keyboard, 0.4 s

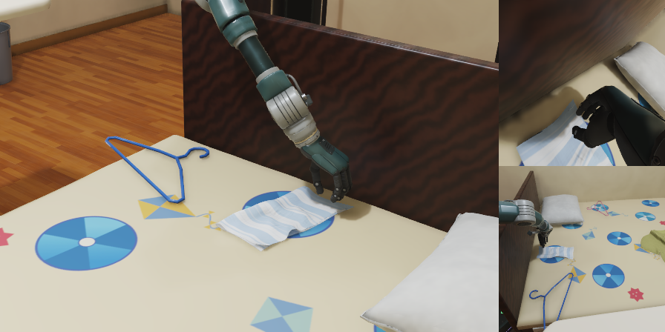R 193 760 1373, -2 100 8, 96 4 -29, 20, tips 15 30 124, 21 64 125, 4 65 125, -12 65 121, -27 67 110. Camera 805, 1 46 89, 100 -2 0

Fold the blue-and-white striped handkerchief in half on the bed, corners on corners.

> d2 f27 x1
